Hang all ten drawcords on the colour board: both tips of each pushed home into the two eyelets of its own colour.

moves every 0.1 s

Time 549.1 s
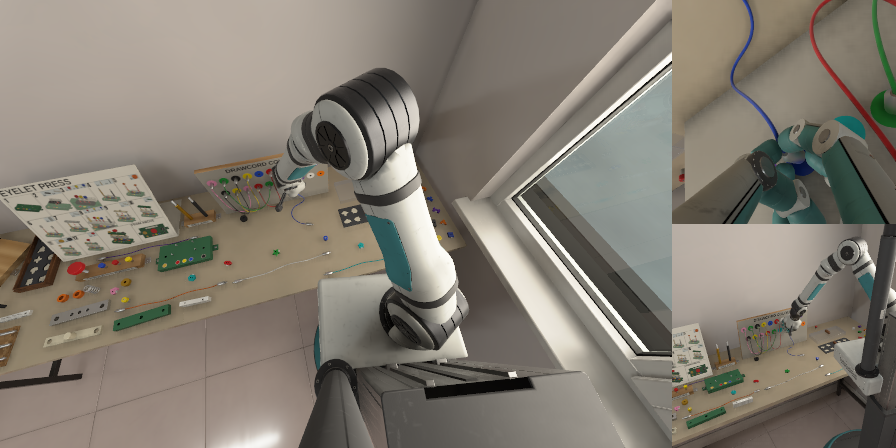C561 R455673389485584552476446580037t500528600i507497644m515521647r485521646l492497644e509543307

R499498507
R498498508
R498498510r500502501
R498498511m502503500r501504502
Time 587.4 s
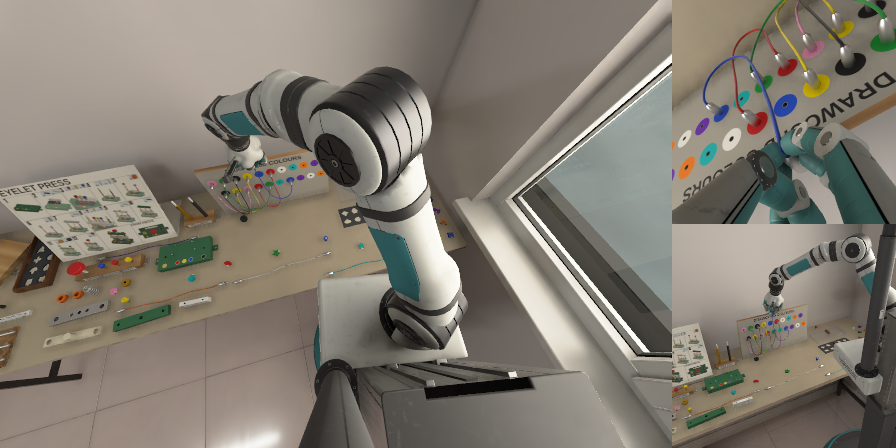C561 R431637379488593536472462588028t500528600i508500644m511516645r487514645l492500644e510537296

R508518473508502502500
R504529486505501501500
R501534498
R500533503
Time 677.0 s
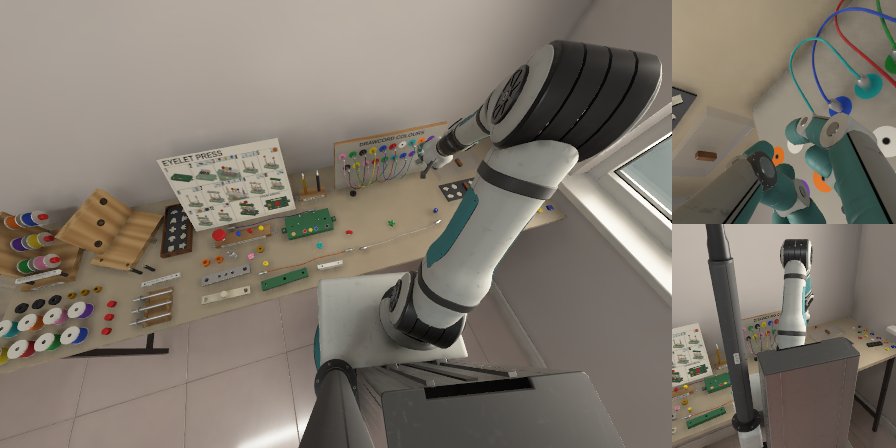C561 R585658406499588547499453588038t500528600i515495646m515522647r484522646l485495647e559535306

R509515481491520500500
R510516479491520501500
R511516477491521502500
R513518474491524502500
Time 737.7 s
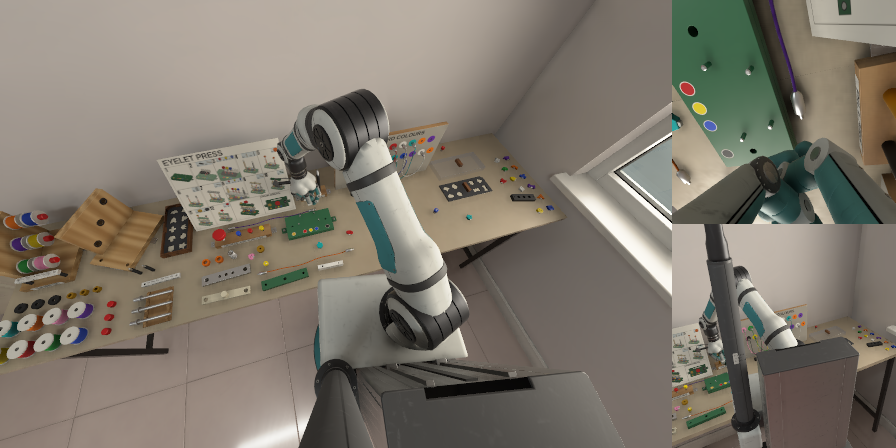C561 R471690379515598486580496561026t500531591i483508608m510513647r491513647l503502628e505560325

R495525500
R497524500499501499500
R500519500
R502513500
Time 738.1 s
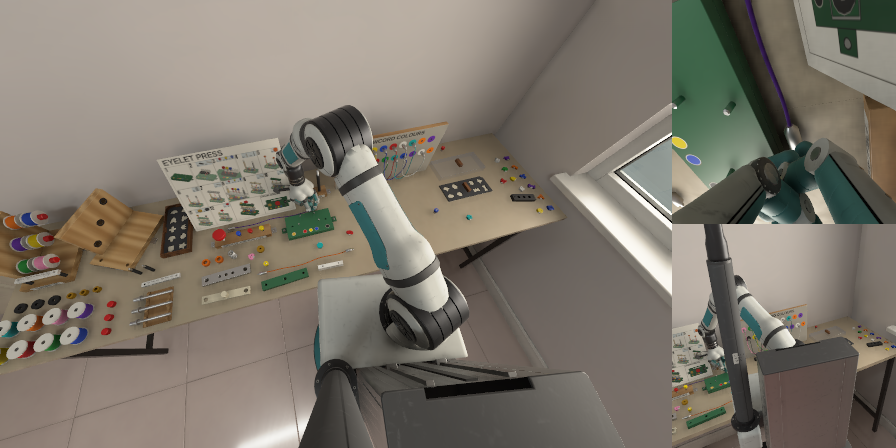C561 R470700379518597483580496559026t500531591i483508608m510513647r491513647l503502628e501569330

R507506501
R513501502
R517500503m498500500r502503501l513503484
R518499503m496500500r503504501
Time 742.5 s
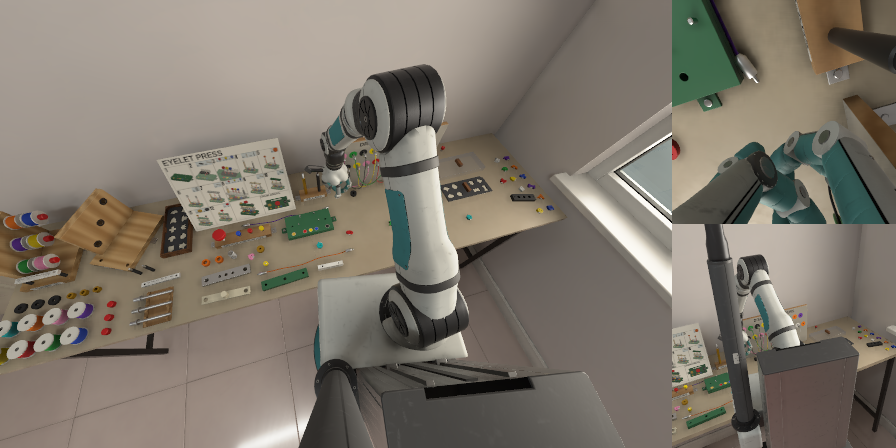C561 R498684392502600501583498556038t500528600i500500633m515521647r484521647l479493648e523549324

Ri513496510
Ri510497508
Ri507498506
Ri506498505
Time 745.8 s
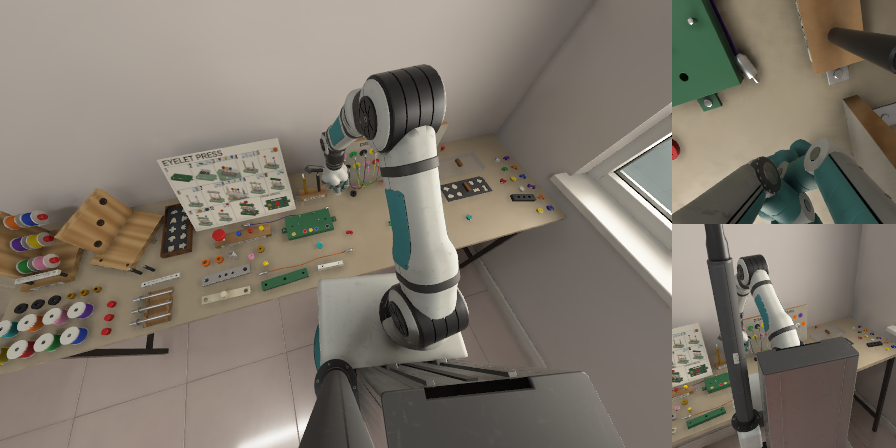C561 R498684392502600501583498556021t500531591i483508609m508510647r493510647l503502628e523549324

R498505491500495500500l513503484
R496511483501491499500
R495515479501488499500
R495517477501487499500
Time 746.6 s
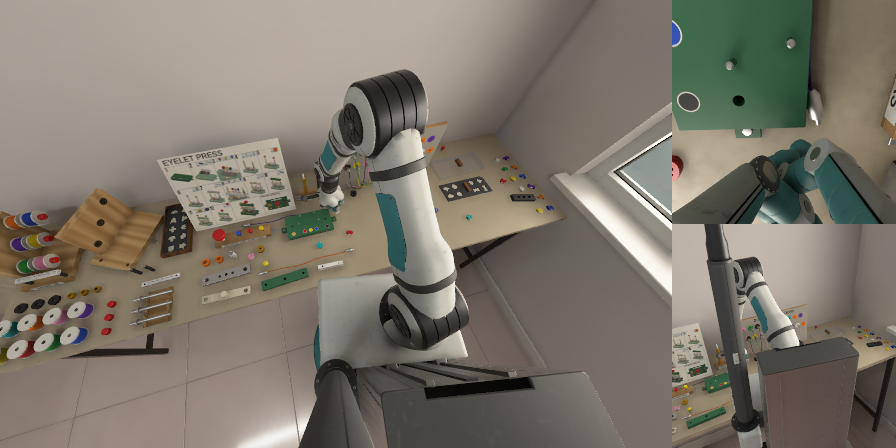C561 R494699378503600504561495579021t500531591i483508608m508510647r493510647l504502627e517551324

R499516497500496500500l513504484
R500509500500497500500
R500505502500498500500
R499502503500498500500
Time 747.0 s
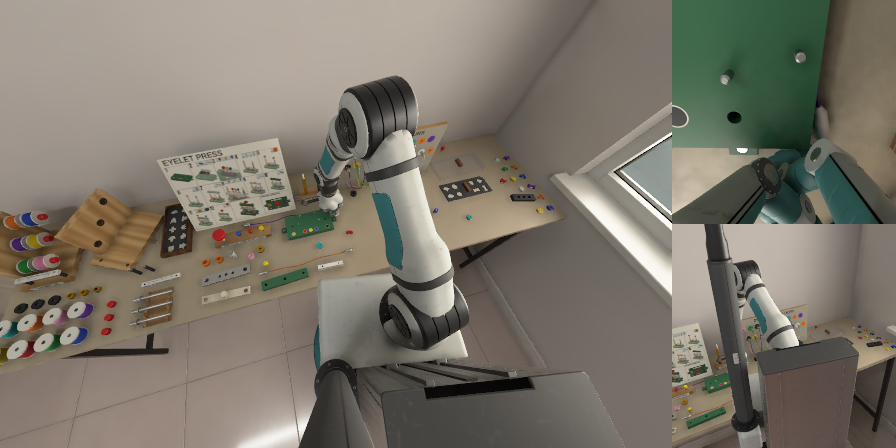C561 R493703378503600504558495581021t500531590i483508608m508510647r493510647l505502627e516554326

R498501504500497500500
R497500505500497500500
R497499505500497501500l513503483
R497499505500496501500
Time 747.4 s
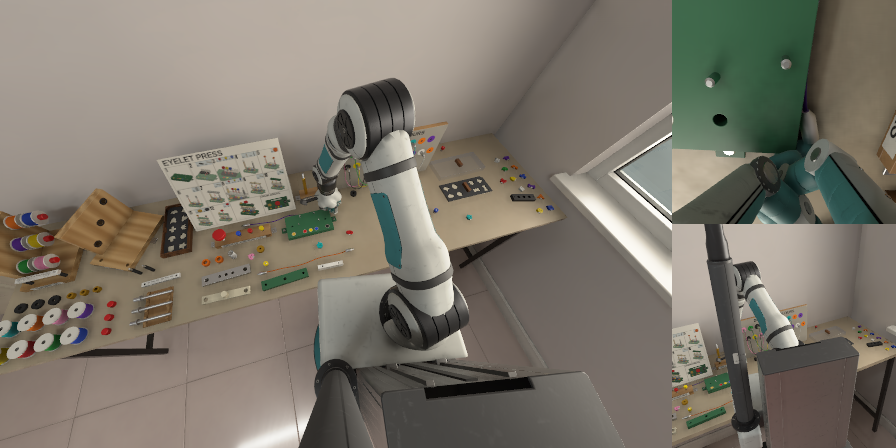C561 R492703380502600504554495584021t500531591i483508607m508510647r493510647l505503627e515555327

R497499504500496500500
R497499504500496500500
R498499504500496500500
R498499504500497500500
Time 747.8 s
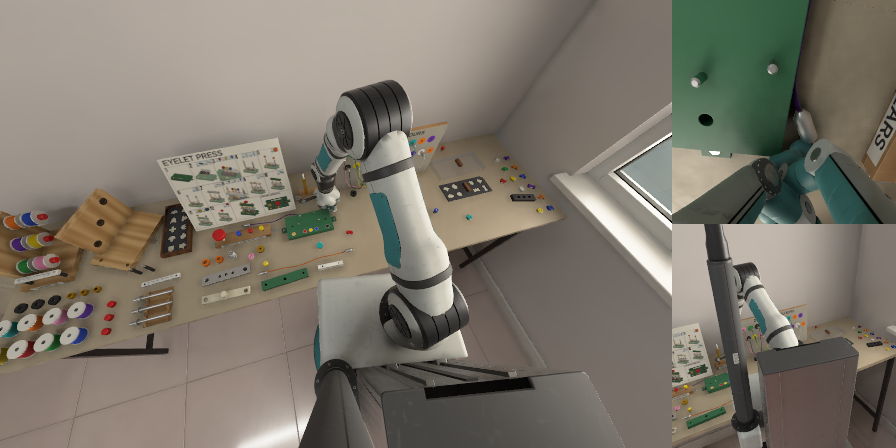C561 R490703383502600504548495587021t500531590i483508607m508510647r493510647l505503627e515556328

R498499504501497500500
R498499504501496500500
R499496503500496500500
R500491502500497500500
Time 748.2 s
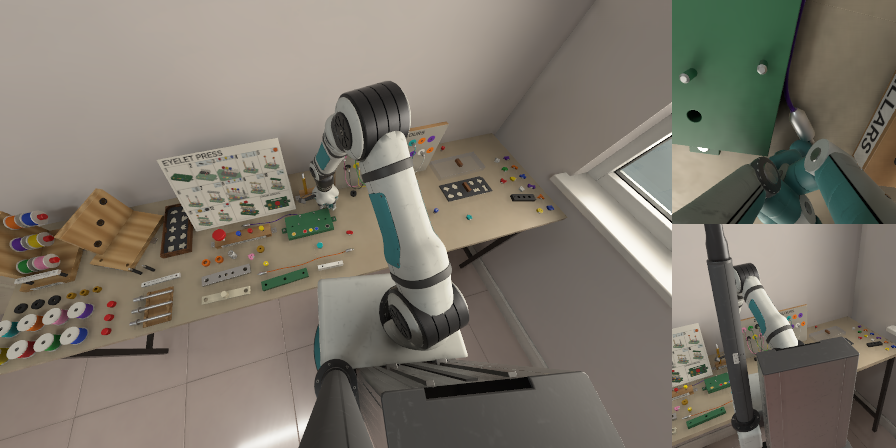C561 R489702384502600505544495590021t500531591i483508607m508510647r493510647l505503627e514557328

R501481499500497500500
R500473496500495500500
R496470496500493501500
R493471496500491500500
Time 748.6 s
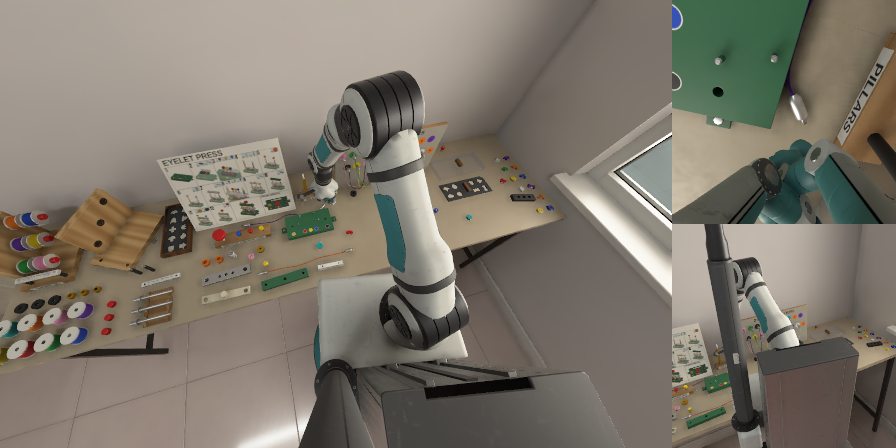C561 R488691383501600505536495593021t500531589i483508607m508510647r493510647l505502627e516551323

R493473497500491500500
R494478497500493500500
R497487498500496500500
hold
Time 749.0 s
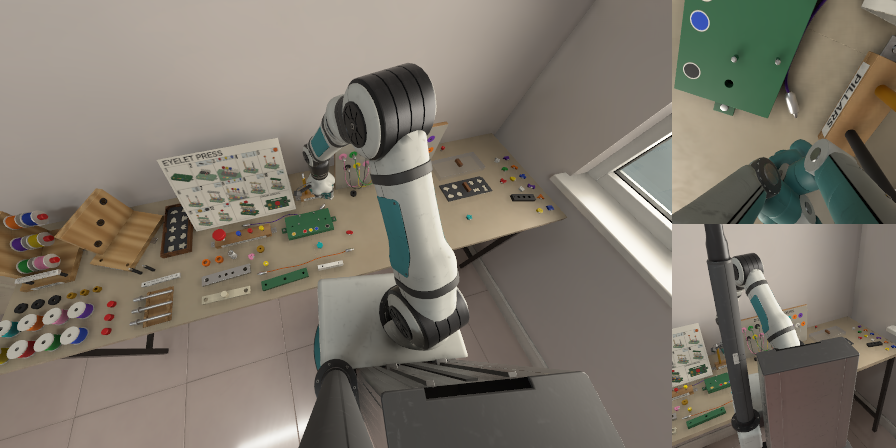C561 R485684383501600505527495596021t500531590i483508607m508510647r493510647l505502627e517546318

hold
hold
Rm506508500r494508500
Ri497498489
Rm506508500r494508500
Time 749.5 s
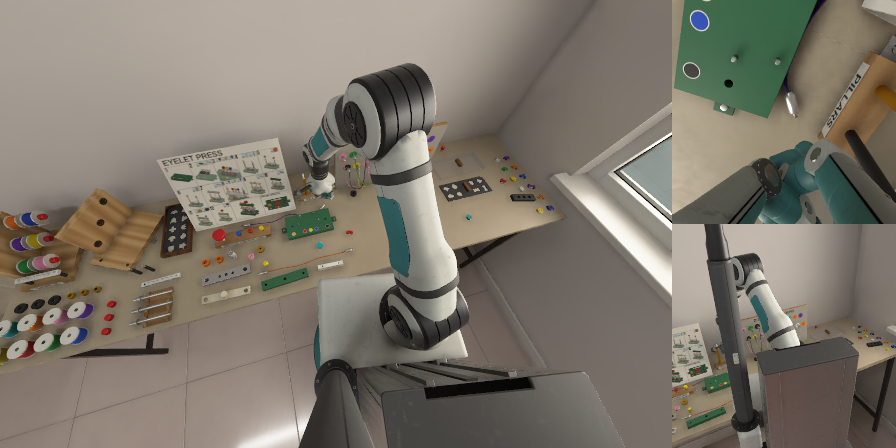C561 R485684383501600505527495596029t500531589i483508607m511515646r489514646l505502627e517546318

Rm506509500r494509500
hold
hold
hold
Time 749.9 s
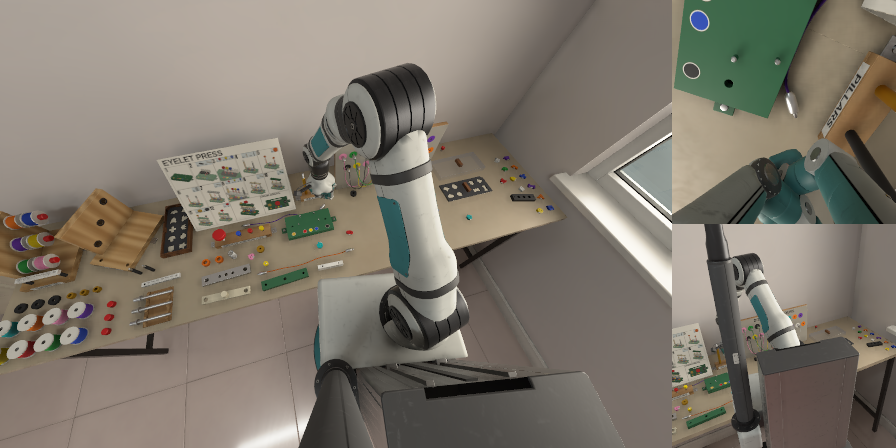C561 R485684383501600505527495596042t500531590i483508607m516523646r484522646l505502627e517546318

hold
hold
Ri497498488
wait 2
R499505498499505500500
R497512498498510501500
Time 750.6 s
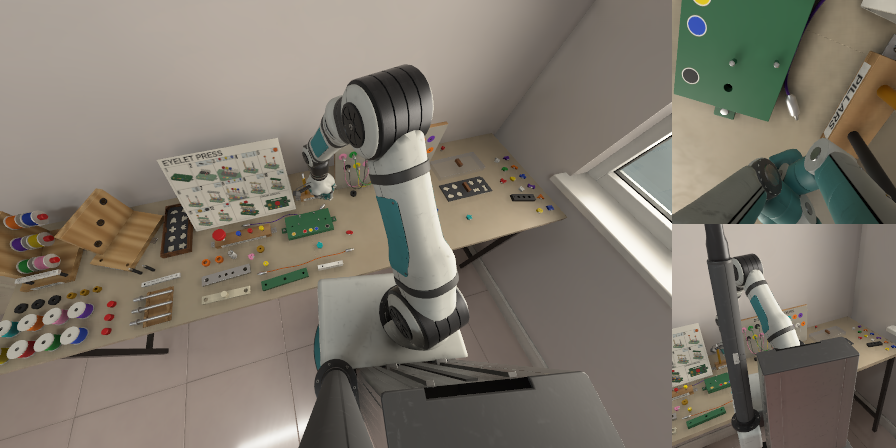C561 R485686382502600504532496595043t500531589i483508606m517523646r483523646l506502627e517547319

R496516499498513501500
R496516499498514501500
R496517498498514501500
R496518498499513501500
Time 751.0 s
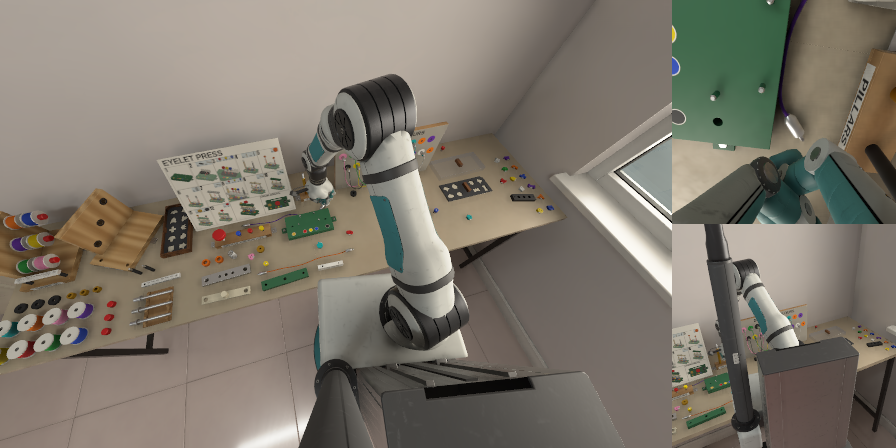C561 R483694382501600501551499586043t500531590i483508606m517523646r483523646l506502627e514552323

R497520499499509501500
R499521499499505501500l512504483
R500517499
R501511499
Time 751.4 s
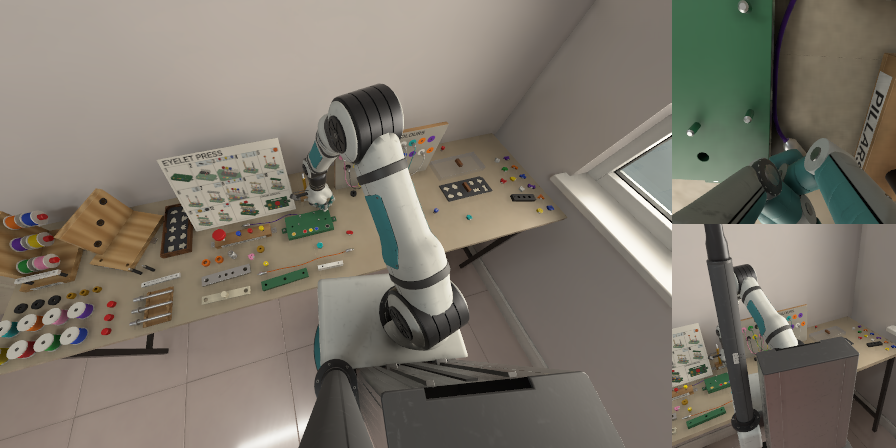C561 R482702382500600499557501582043t500531589i483508606m517523646r483523646l506502627e512558328

R501505499
hold
hold
Rm494492501r506492501
hold
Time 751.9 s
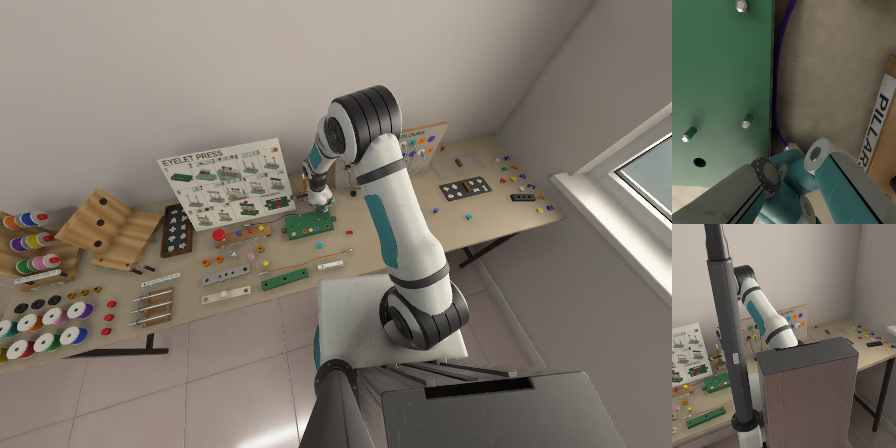C561 R482703382500600499557501582038t500531590i483508606m515521647r485520647l506502627e511559328

Rm494492500r506492500
Rm495494499r504494499
Rm493492497r507492497
Rm490490496r509491496
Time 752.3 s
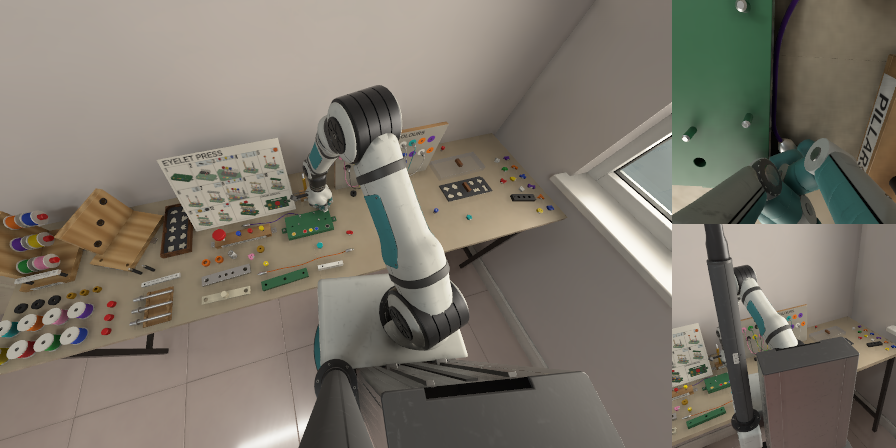C561 R482703382500600499557500582028t500531589i483508606m512513647r488513647l506502627e511559328

Rm488491495r512491495
Rm487494495r513494494
Rm486499494r515498494
Rm485504494r516503494
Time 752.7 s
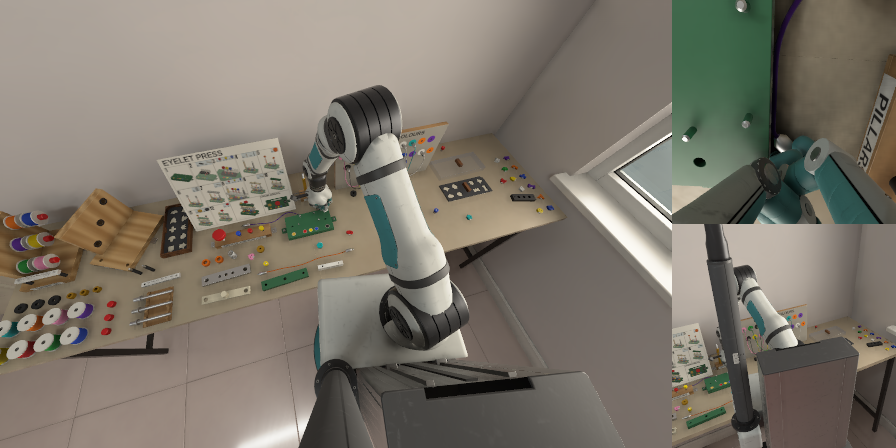C561 R482703382500600499557500582024t500531590i483508606m511509647r489509647l506502627e511559328

hold
hold
hold
R508493501
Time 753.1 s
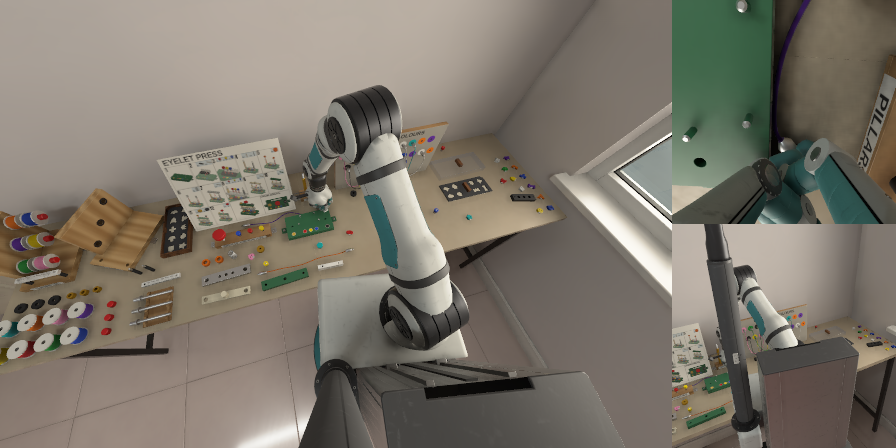C561 R482703382500600499557501582027t500531588i483508606m511513647r489513647l506502627e511559328

R516488503
R524489504
R528493505500501500500
R529497501500504500500
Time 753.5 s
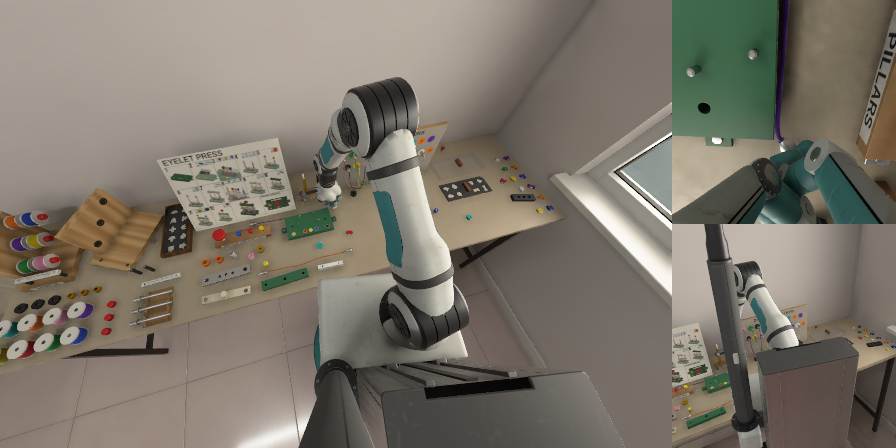C561 R492699384500600499558501582028t500532589i483508606m511513647r489513647l506502627e517555328

R528499497500507500500
R526502494500510500500
R524504493500510500500
R519506494501506499500
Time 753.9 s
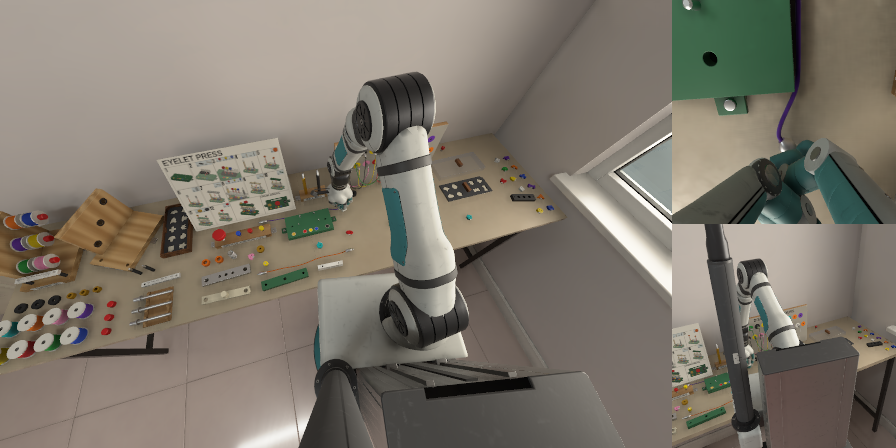C561 R503701382499600500568501573028t500531588i483508606m511513647r489513647l506502627e522554329

R513507497
R507505498500501500500
hold
hold
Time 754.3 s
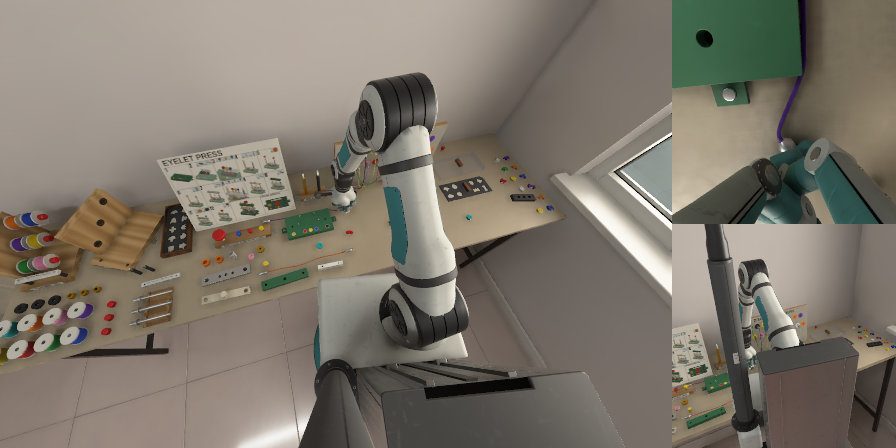C561 R505703382500600500569500572028t500532589i483508606m511513647r489513647l506502627e523554330

hold
Rm506508499r494508499
hold
Rm506508499r494508499
Rm505506501r495506501
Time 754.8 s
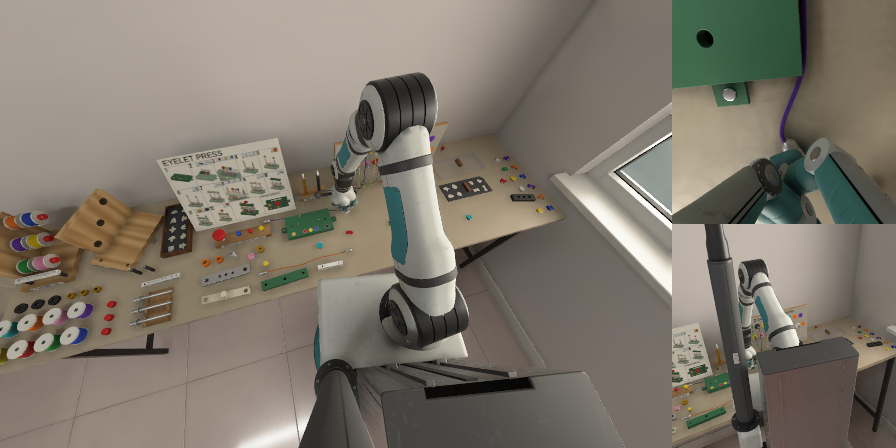C561 R505703382500600500569500572040t500531588i483508606m517521645r484521646l506502627e523554330

Rm501502501r499502501l512504483
Rm499500501r501500501
hold
Rm498499500
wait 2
R501488500
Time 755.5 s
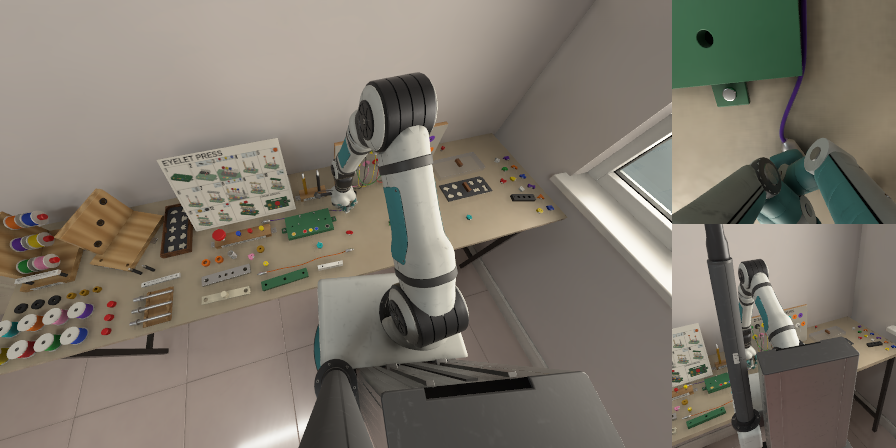C561 R505703382500600500569500572041t500532590i483508605m516522646r484522647l506502627e523554330

R501475501
R500467505i497499488
R500465509i497499488
R499469513501500499500
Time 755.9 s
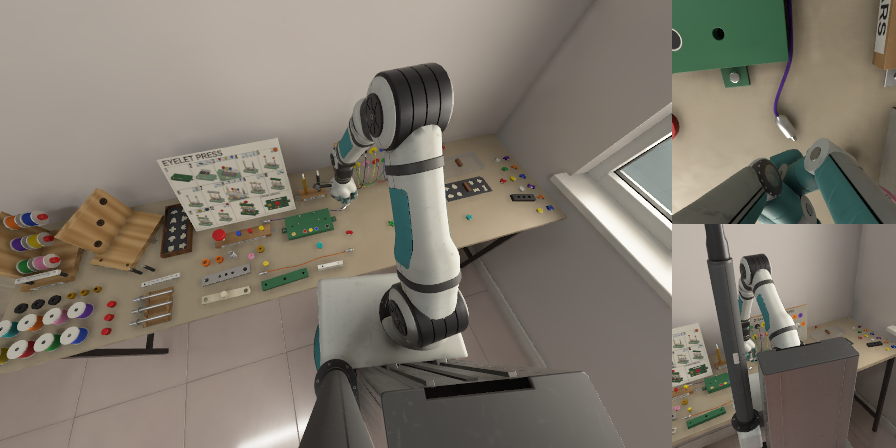C561 R505690384500600500569500572041t500531588i483508606m516522646r484522647l506503627e526548324

R499477513
R499488508
hold
R501499499
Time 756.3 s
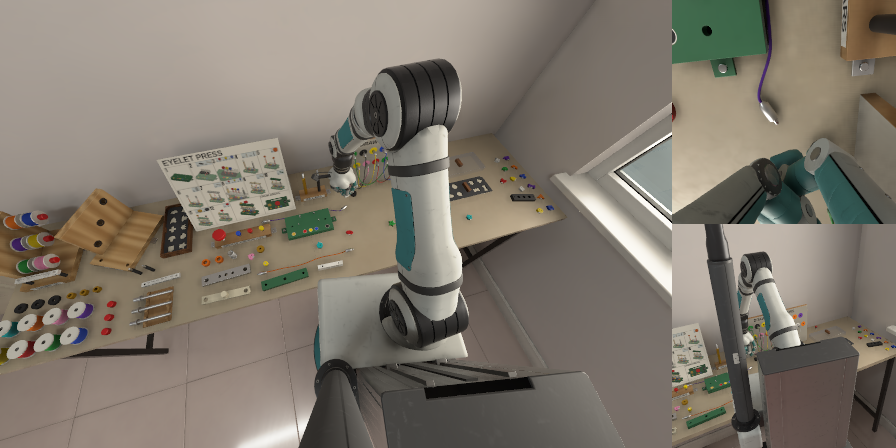C561 R504684388501600501569499572041t500532589i483508605m516522646r484522647l506503626e526546322

hold
Rl501500504
Rl484494513
hold
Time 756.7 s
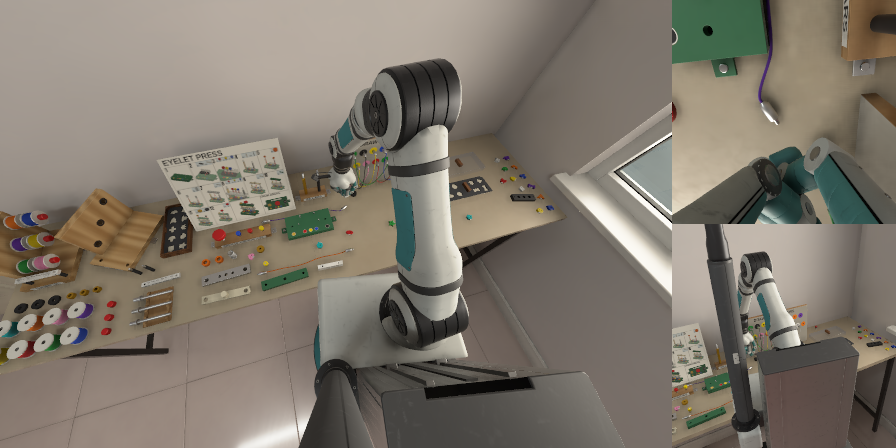C561 R504684388501600501569499572040t500531589i483507607m516522646r484522647l504501631e526546322

Ri496499488l486495509
Rl485495507
Ri496500488l485495506
Rl486495504
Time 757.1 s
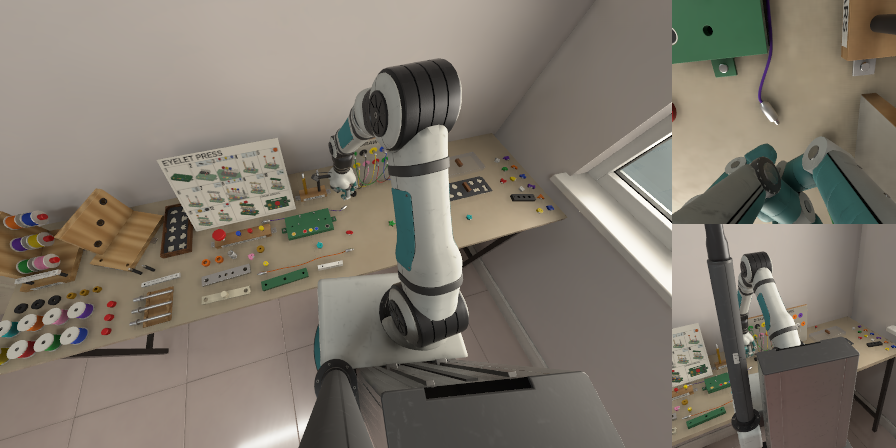C561 R504684388501600501569499572040t500531591i483506607m516522646r484522647l484495642e526546322

Rl486495503
Rl485495503
Rl487496502
hold
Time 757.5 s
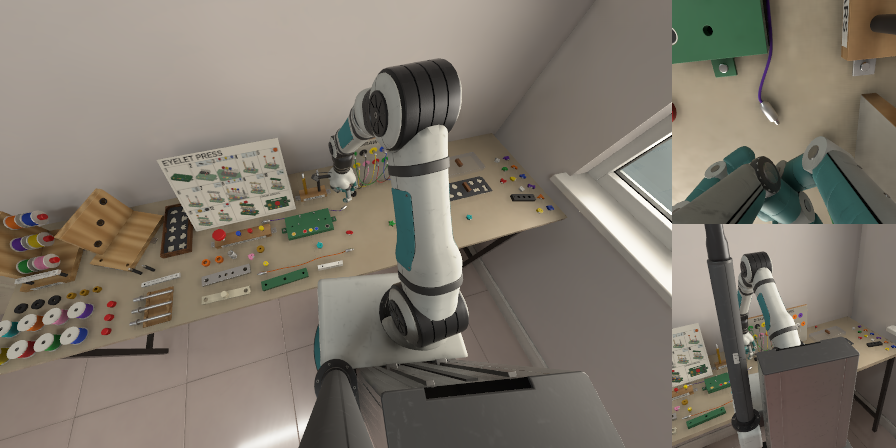C561 R504684388501600501569499572040t500531591i483506608m516522646r484522647l468489646e526546322

Ri496500488
hold
Ri502499508l511504500
Ri507497513l509503502
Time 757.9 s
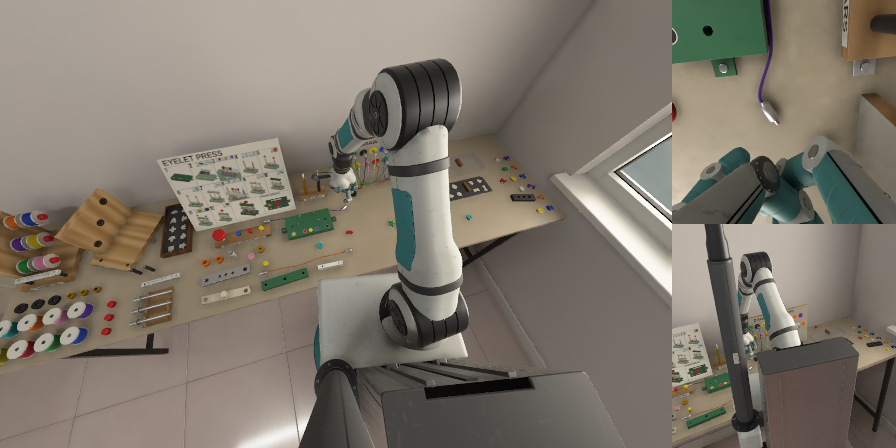C561 R504684388501600501569499572040t500530595i484505613m516522646r484522647l468490647e526546322

Ri512496517l509503502
Ri514496516l509503501
Ri515495515l511504499
Ri515495513l511504498
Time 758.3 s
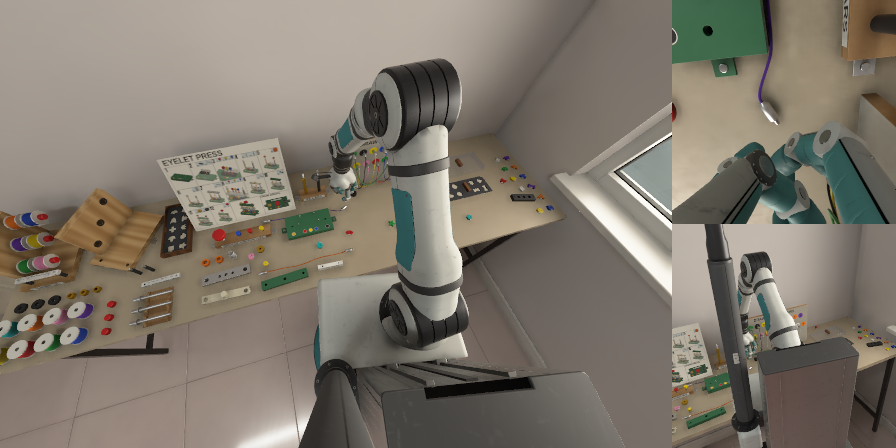C561 R504684388501600501569499572038t500528600i500500632m516522646r484522647l479493648e526546322

Ri512496510
Ri509497508l504501499
Ri506498506
Ri505498505
Ri505498505
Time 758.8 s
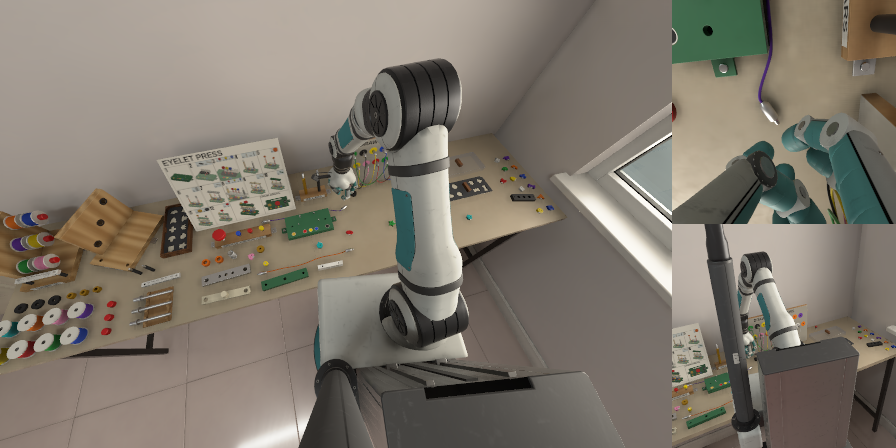C561 R504684388501600501569499572038t500528600i512496644m516522646r484522647l485495647e526546322

hold
hold
hold
hold
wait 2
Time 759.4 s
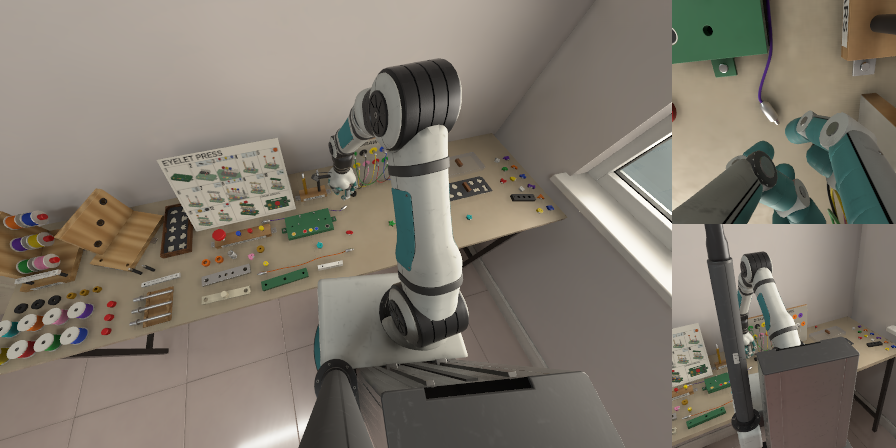C561 R504684388501600501569499572038t500528600i515495647m516522646r484522647l485495647e526546322

hold
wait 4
R501508493500503500500
R500517487500506500500
R499523485500507500500
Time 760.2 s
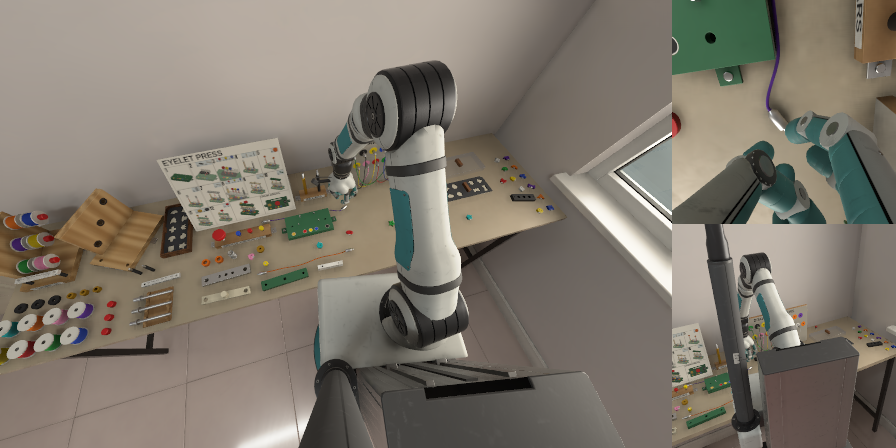C561 R504689385501600501573499568038t500528600i515495647m516522646r484522647l485495647e525547323

R500525486501507500500
R500525489501505500500
R500524493500503500500
R501519497
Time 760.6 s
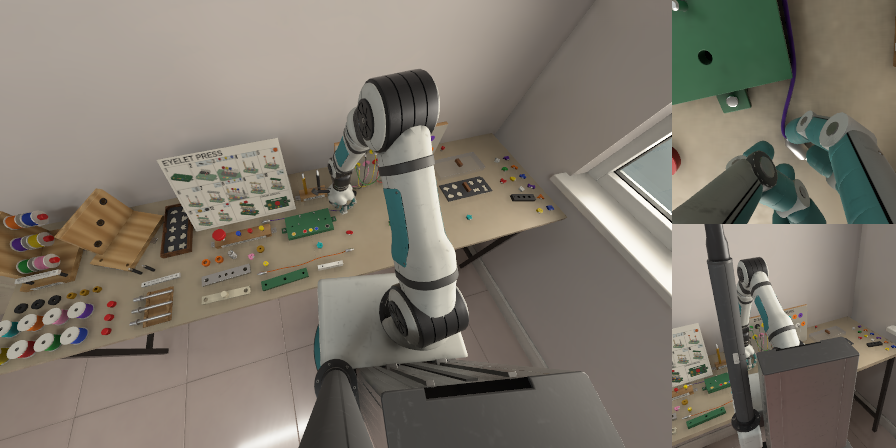C561 R504701381502600501578498563038t500528600i515495647m516522646r484522647l485495647e523552327

R501512499
R501505499
hold
hold
Rm494492501r506492500
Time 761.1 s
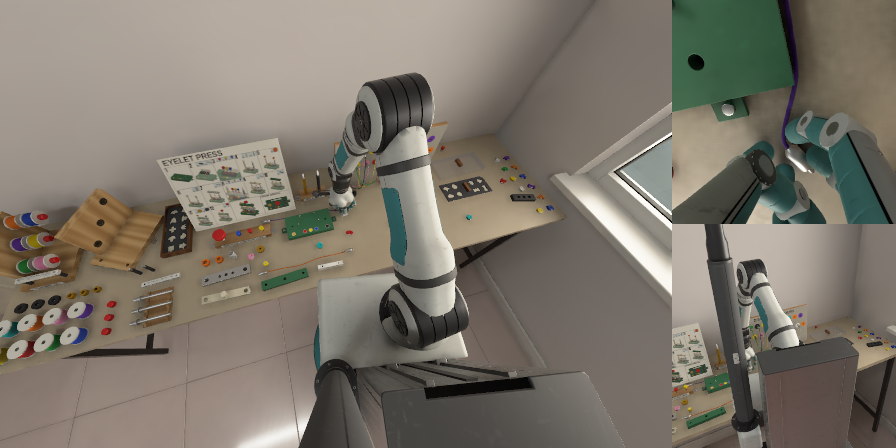C561 R504703381501600501578498563038t500528600i515495647m516522646r484522647l485495647e522554329

hold
Rm495493500r505493500
Rm496494498r504494499
Rm494493497r506494498
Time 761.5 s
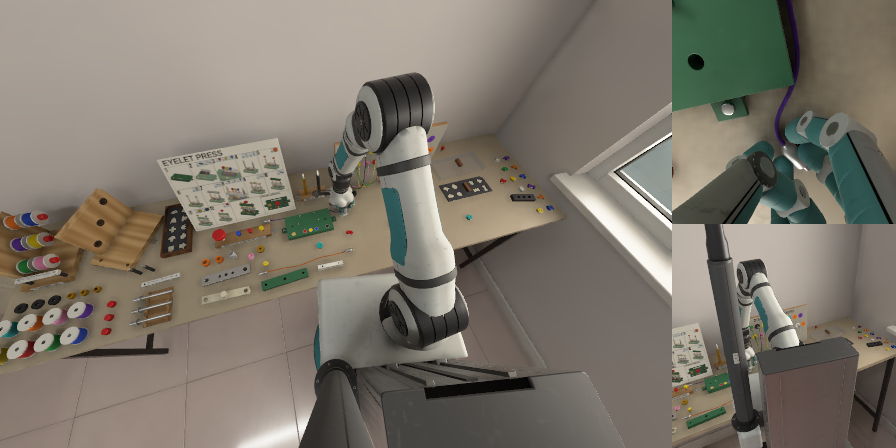C561 R504703381501600501578498563028t500528600i515495647m512514648r488514648l485495647e522554329

Rm491493496r509493497
Rm490494495r510495496
Rm488497495r511497495
Rm487500495r512501495
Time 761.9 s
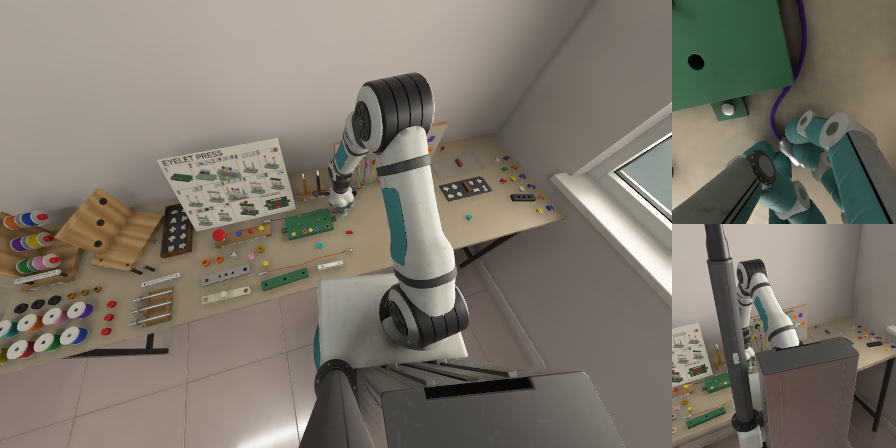C561 R504703381501600501578498563022t500528600i515495647m511510646r489510647l485495647e522554329

hold
hold
hold
R501488499
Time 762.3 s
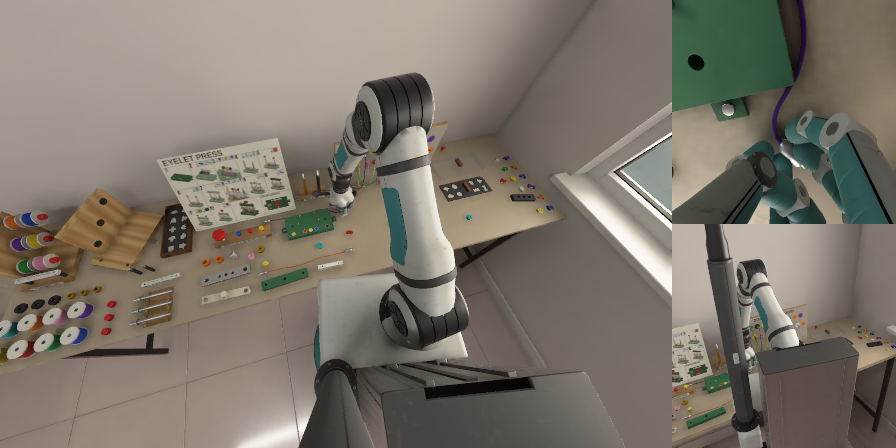C561 R504703381501600501578498563023t500528600i515495647m510511646r489511647l485495647e522554329

R500476499
R498463498500498500500
R497453498501495499500
R495447498501489499500
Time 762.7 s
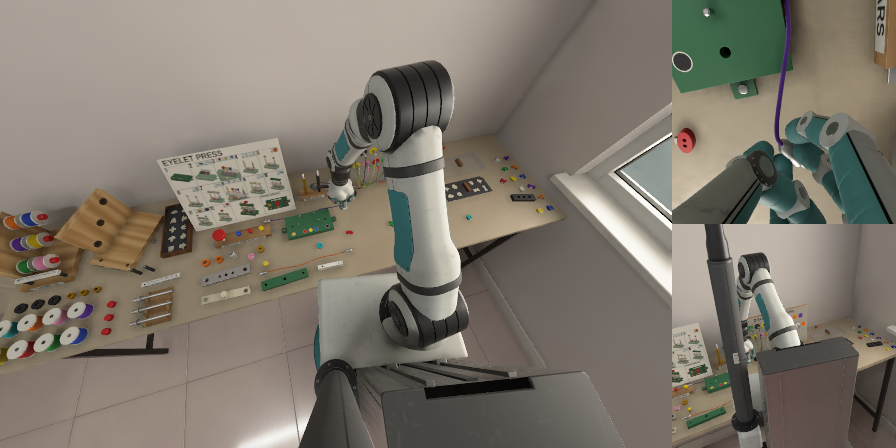C561 R503688380502600502575497566023t500528600i515495647m510511646r489512647l485495647e524545320

R494446498501485498500
R493446498502482498500
R492447499502480498500
R492447499502480498500
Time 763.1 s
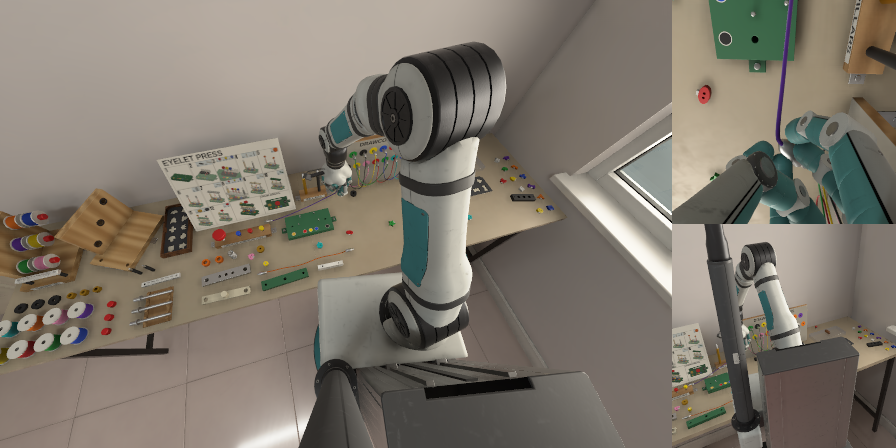C561 R499665380504600506555493583023t500528600i515495647m510511646r489512647l485495647e528535306

R492447499502480499500
R493447499502480499500
R494447499502481499500
R495446499503481499500
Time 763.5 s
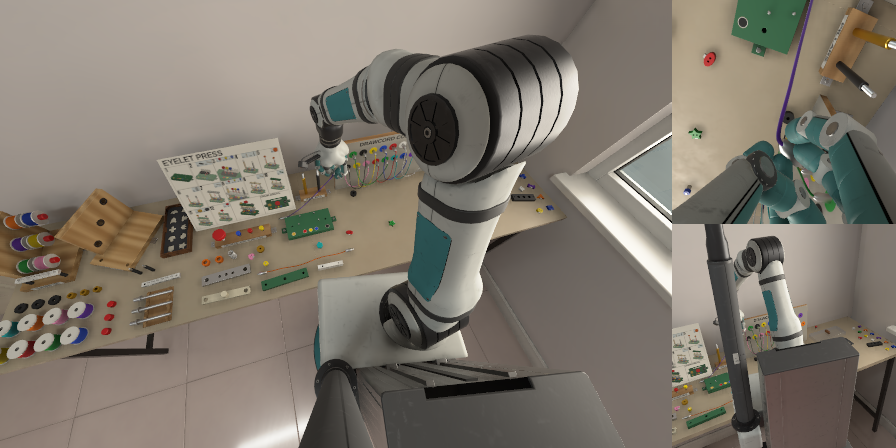C561 R496642380503599510528489595023t500528600i515495647m510511646r489512647l485495647e532529293

R499446499503481500500
R508447500504483500500
R519449502505486500500
R531455502505490501500
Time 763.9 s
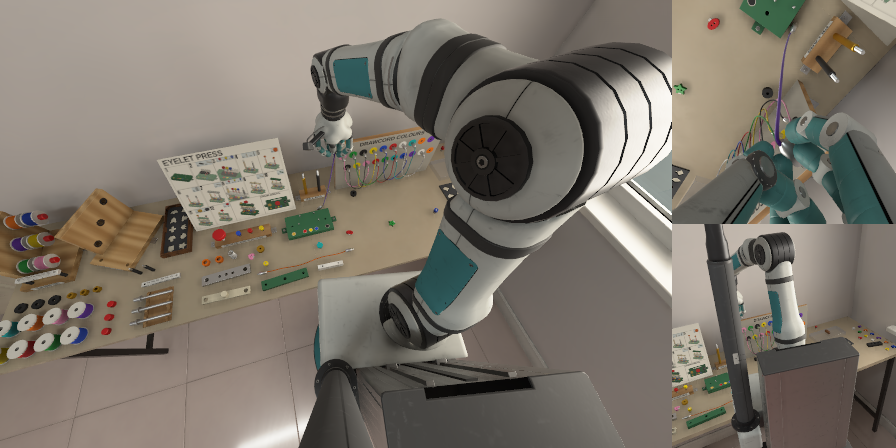C561 R499618381500599517502483598023t500528600i515495647m510511646r489512647l485495647e538526281

R541461502505494502500
R547467502505498502500
R550472502505500501500
R552477502505499501500
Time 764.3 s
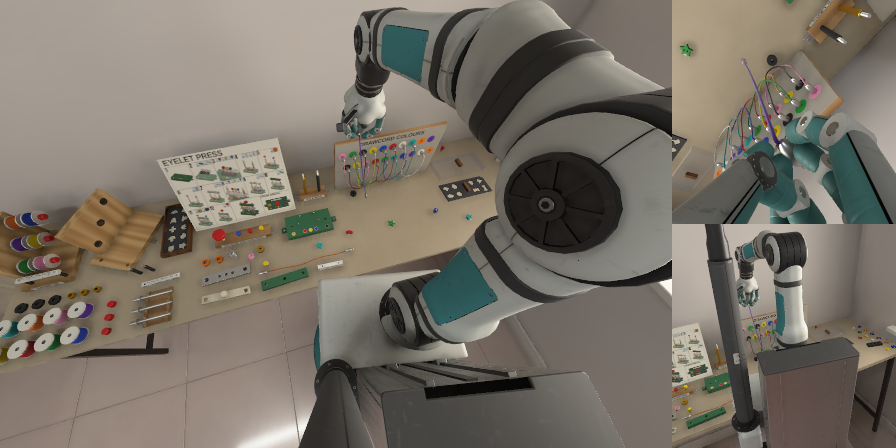C561 R517604383495597525498475597023t500528600i515495647m510511646r489512646l485495647e544525270

R554481503504498501500
R556489504502496500500
R557499506500494498500
R555511506497491497500
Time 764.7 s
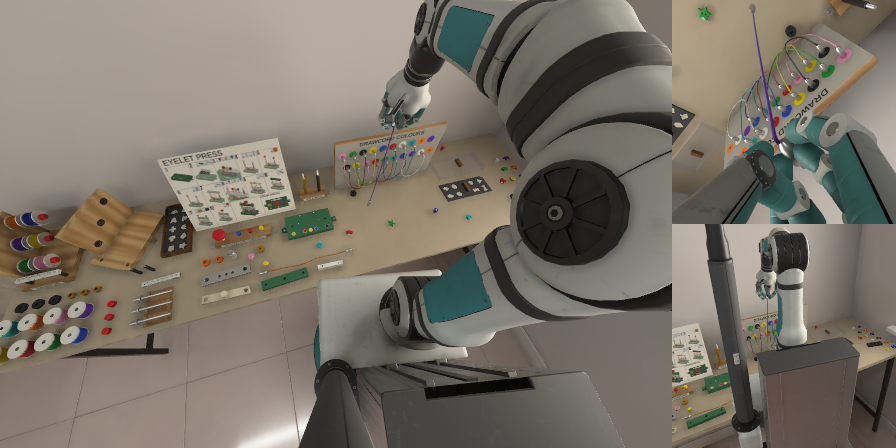C561 R541599385493596528492472596023t500528600i515495647m510511646r489512646l485495647e544525267

R553521506495490496500
R552524506497491496500
R552524504499493497500
R551521501500496498500
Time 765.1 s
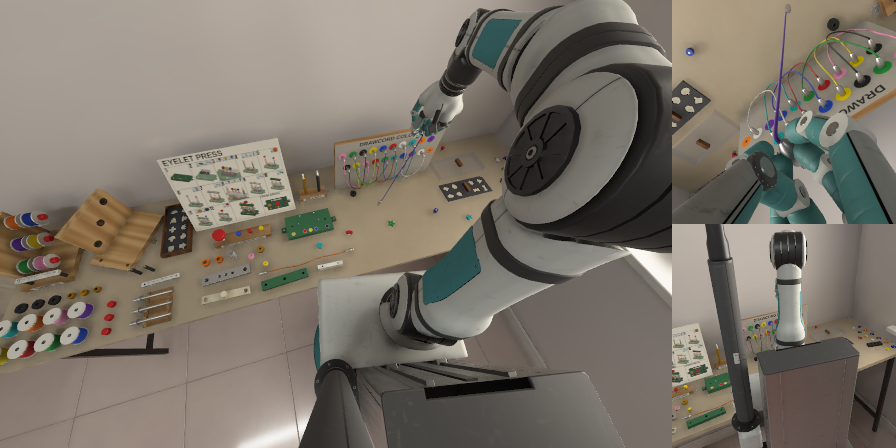C561 R564609387494597522477477595023t500528600i515495647m510511646r489512646l485495647e546525277

R549518500502498499500
R540514501503499500500
R530512503
R521512506
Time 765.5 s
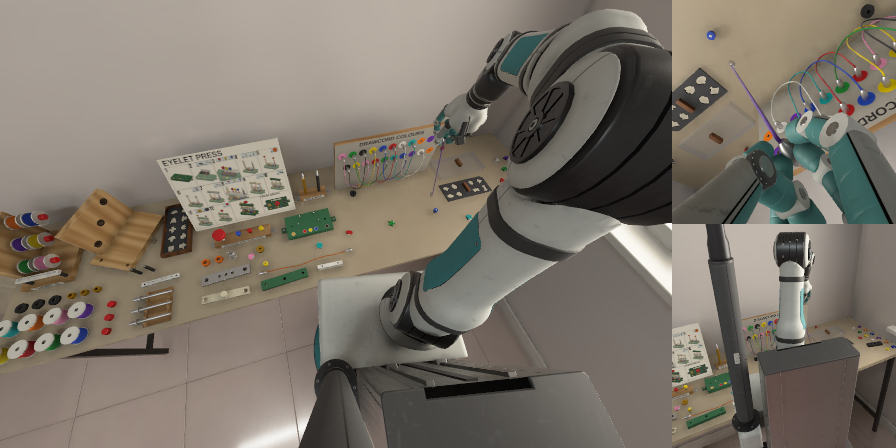C561 R582616389493597524475475594023t500528600i515495647m510511646r489512646l485495647e550526283

R515512509
R510513512
R506513515499499500500
R501513517498499499500
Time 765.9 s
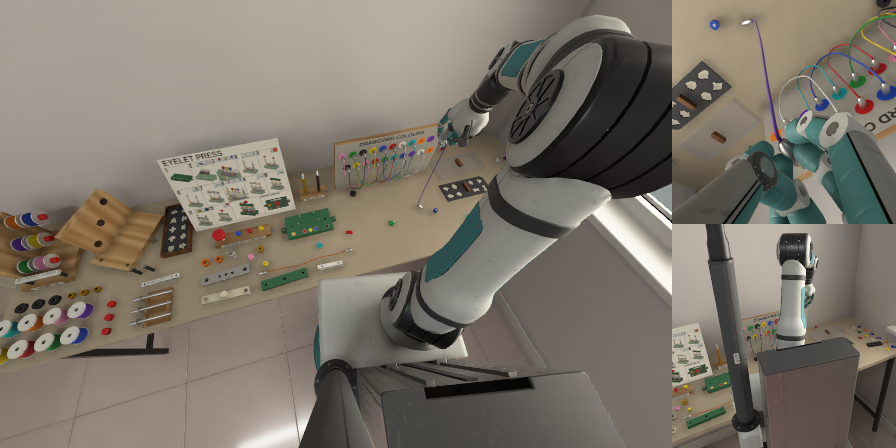C561 R587622394493597523475476594023t500528600i515495647m510511646r489512646l485495647e554528291

R498512517498499499500
R498511518498499499500
R498510519497499499500
R497510524497500499500
